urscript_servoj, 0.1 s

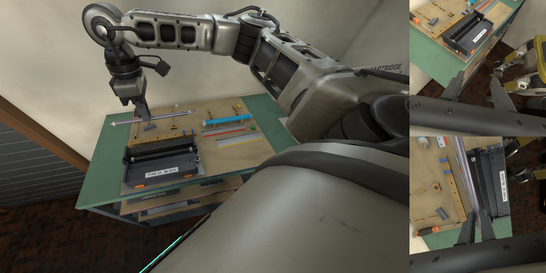R joints 92 29 -84 94 -84 97 1, 445 -93 222, -6 2 -100, -90 42 7, 12. L joints 76 87 -77 119 -50 68 113, 339 236 232, 0 -71 -70, -100 0 0, 50. Torso joints 471. Base. Head -38 51. Camera 99 -46 498, 50 -38 -78, -61 -79 0
servoj([1.5999, 0.5047, -1.4627, 1.6353, -1.4684, 1.6970, 0.0101]) # right
rq_move(228) # right
servoj([1.3330, 1.5215, -1.3443, 2.0773, -0.8779, 1.1843, 1.9803]) # left
rq_move(139) # left
set_torso([0.471])
set_base([0.000, 0.000, 0.0000])
set_head([-0.6562, 0.8939])

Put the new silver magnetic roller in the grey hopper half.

servoj([1.5314, 0.4892, -1.5270, 1.7758, -1.5952, 1.6042, 0.1532]) # right
rq_move(255) # right
servoj([1.3347, 1.5221, -1.3428, 2.0780, -0.8776, 1.1845, 1.9812]) # left
